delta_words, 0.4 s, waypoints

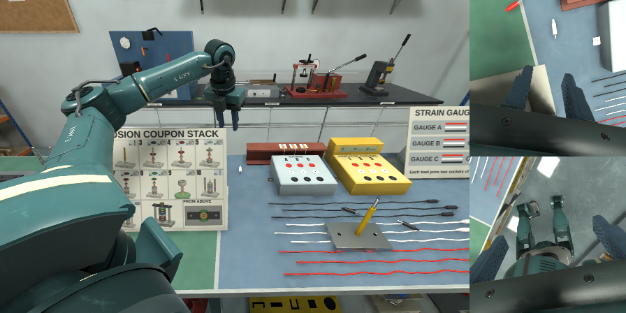R 292 53 55, 0 100 0, 72 0 -69, 110. L -20 259 564, 8 98 20, 91 1 -41, 38. Base. Head 44 34. Camera 502, 0 56 83, 100 0 0

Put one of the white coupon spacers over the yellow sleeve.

R right 0 L left 94 down 3 away 40 tipaway 2 ccw 11 B500500500
